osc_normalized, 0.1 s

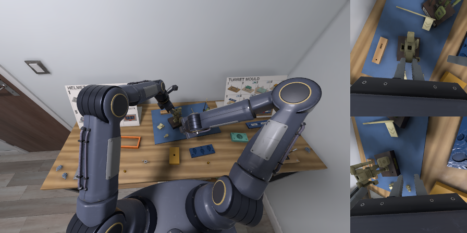R 439 -131 114, 42 8 -90, -89 -17 -43, 26. L 567 -70 157, 11 -32 -94, -94 -33 0, 15. Base. Camera 47 -13 744, 62 -10 -78, -15 -99 0

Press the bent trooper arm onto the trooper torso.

[0.000, 0.000, 0.000, 0.000, 0.000, 0.000, 0.53, 0.000, 0.001, -0.006, 0.007, 0.006, 0.001, 1.00, 0.000, 0.000, 0.000]
